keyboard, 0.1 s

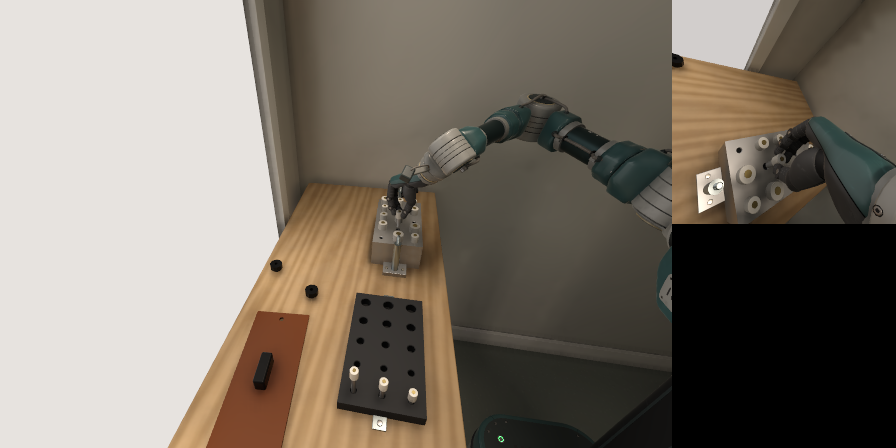R 160 455 678, 1 100 0, -56 0 83, 8, tips 15 35 124, 24 59 125, 6 56 125, -11 43 56, -22 41 51. Base. Camera 1439, -1 59 81, 100 1 0

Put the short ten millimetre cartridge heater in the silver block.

> f2 x8
